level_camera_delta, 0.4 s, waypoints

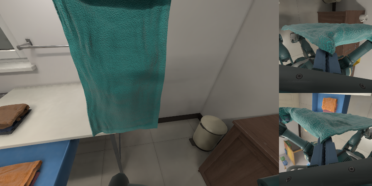R 59 -59 277, -73 67 -11, 58 70 42, 3. L -140 -58 250, 55 82 16, 83 -54 -11, 3. Base. Camera 1337, 0 60 80, 100 0 0

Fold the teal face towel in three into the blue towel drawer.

R499501503500500500499 L498501503500500501499 B479501500
